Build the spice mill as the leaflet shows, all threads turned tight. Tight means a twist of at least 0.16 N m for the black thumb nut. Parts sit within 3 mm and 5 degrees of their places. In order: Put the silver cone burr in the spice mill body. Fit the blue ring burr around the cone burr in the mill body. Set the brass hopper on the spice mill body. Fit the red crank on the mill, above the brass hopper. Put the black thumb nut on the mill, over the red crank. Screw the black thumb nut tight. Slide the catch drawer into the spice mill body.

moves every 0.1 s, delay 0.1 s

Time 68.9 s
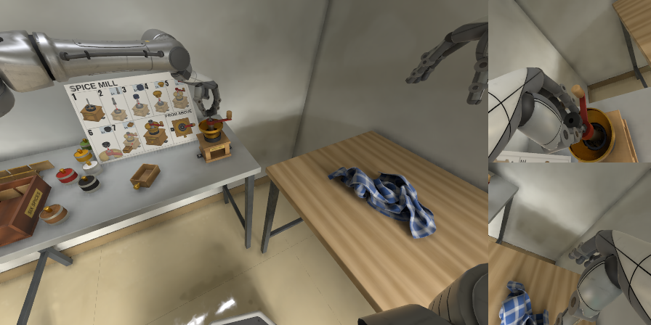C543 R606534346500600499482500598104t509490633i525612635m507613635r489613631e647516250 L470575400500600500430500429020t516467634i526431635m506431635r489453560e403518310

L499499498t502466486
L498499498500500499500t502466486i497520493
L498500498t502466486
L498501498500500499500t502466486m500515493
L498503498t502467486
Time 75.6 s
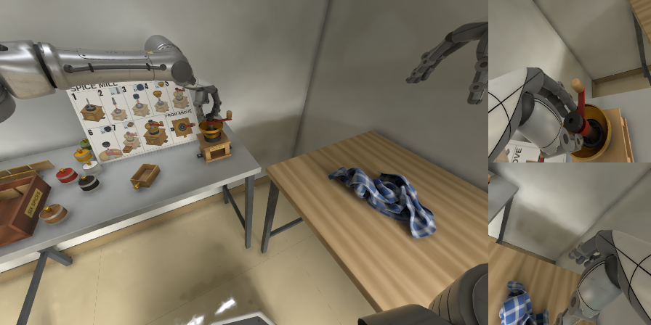C543 R606534346500600499482500598104t509490633i525612635m507613635r489613631e647516250 L470578400499600499452499412035t514475634i525424635m507424635r489457569e402517309

L500499499501452500500e523479502
L500500499501451500500
L500499499501451501500
L500499499500450501500e546493512
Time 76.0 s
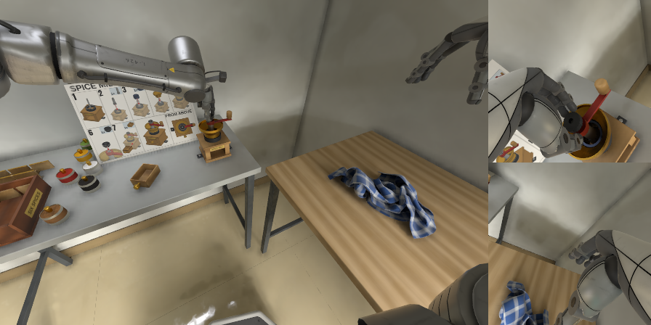C543 R606534346500600499482501598104t509490633i525612635m507613635r489613631e647516250 L470579400501600500530500404035t514475634i525424635m507424636r489457571e413510311

L499499499500451501500
L500498499500452501500
L500498499500457501500t500498500i501502500m500503500e551508512
L500499498500468502500t501495500i501506500m500506500
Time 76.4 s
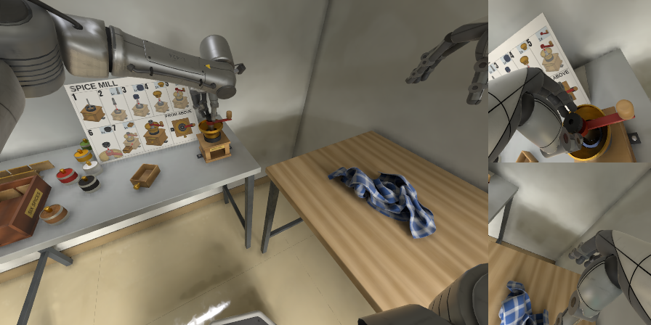C543 R606535346500600499482501598104t509490633i525612635m507613635r489613631e646516250 L470579400501600500578499437033t514475634i525425635m507425636r489457571e432510315

L499499498500480502500t501492501i500509500
Lt501491501i500505500m500506500
L499499498500500500500t500501500i500503500m500501500
L499500498500509500500t501488496i499506498m500506497
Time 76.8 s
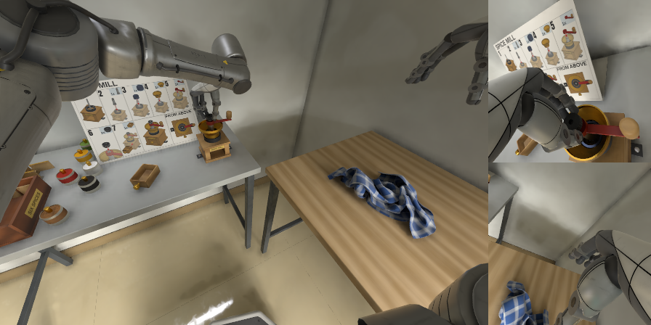C543 R606535346500600500482500598104t509490633i525612635m507613635r489613631e646516250 L470579400500600500586500450025t515471635i526430636m507430636r489457571e437511316

L499500499500520500500t503473490i498513496m499513494r500500497
L499499499500533500500t505460482i497520492m499519491e469493493
L499499499500542500500t504462483r500500497
L498498499500547500500t504461483i496520493m499519492r500500497
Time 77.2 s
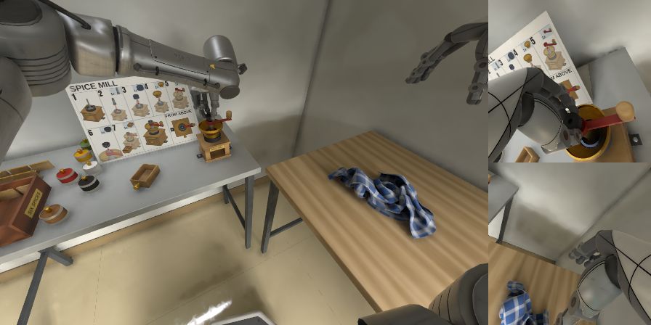C543 R606534346500600500482500598104t509490633i525612635m507613635r489613631e646516250 L470579400499600500559500419020t516468634i527432635m507431635r489457568e425508314

L498498499500549499500t504462483r500500497e454505490
L499499499500549499500t504462482m499519491r500500497
L499499498500549499500t504462483i497520492r500499497
L498499499500549499500t504463483m500518491r500499497e473515495
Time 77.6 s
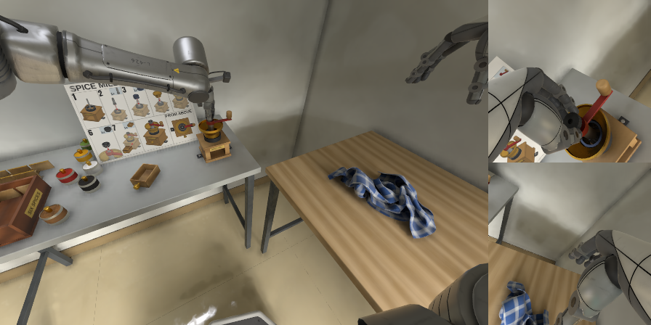C543 R606534346500600500482500598104t509490633i525612635m507613635r489613631e647516250 L470579400499600500492499400020t516468634i526432636m506432635r489457564e408512310

L499499499500549499500t504464484
L499498499500548499500t504464485i496519493m500518492r500499498e486532505
L499498499500547499500t503465485i496518493
L499499499500547499500t503465485m499517492r500498499
